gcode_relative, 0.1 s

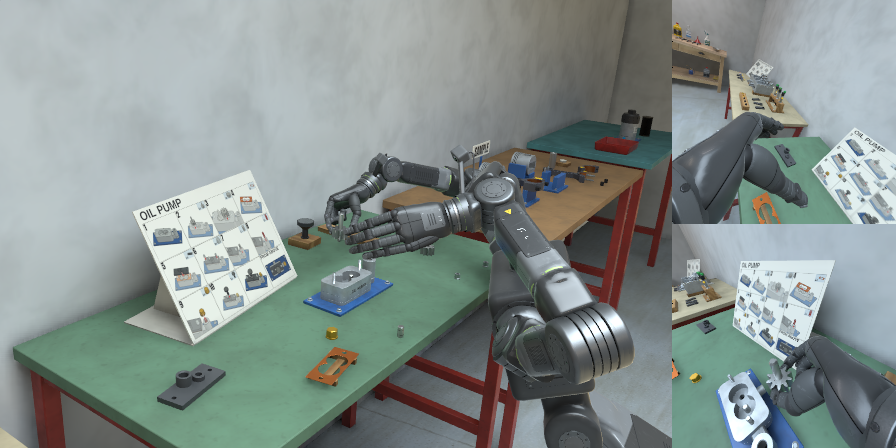R 567 -149 138, -11 66 -74, 98 21 4, 17, tips 15 24 124, 16 67 125, 6 45 63, -10 43 56, -22 42 51. L 408 299 309, 82 -28 -49, -40 -90 -16, 96, tips 15 12 123, 21 -106 124, 4 -106 125, -13 -107 122, -28 -104 102. Base. Camera 205 1412 714, 22 -92 -33, -97 -25 5

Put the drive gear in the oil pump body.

T1 G91 G1 X-6.2 Y17.3 Z-3.1 A2.3 B0.9 C1.6 S1.4
